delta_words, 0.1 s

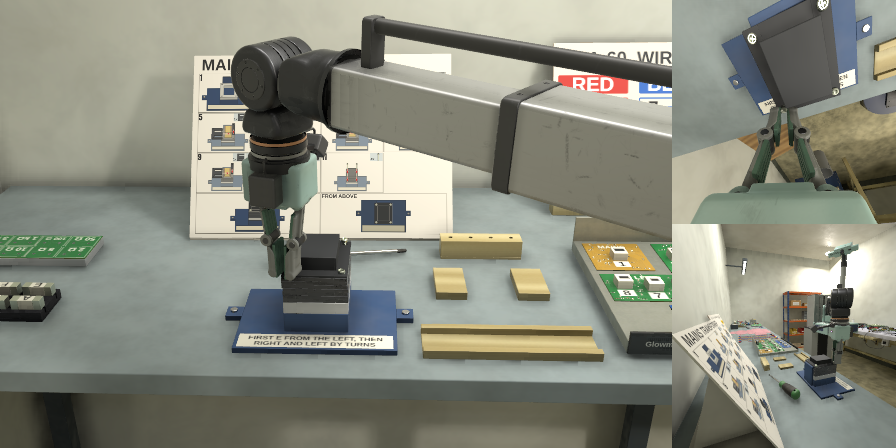R -68 401 773, 0 100 0, 93 0 -37, 8. Base. Camera 505, -1 41 91, 100 2 0

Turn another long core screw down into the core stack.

R left 5 away 4 cw 38 close 8 B500500500
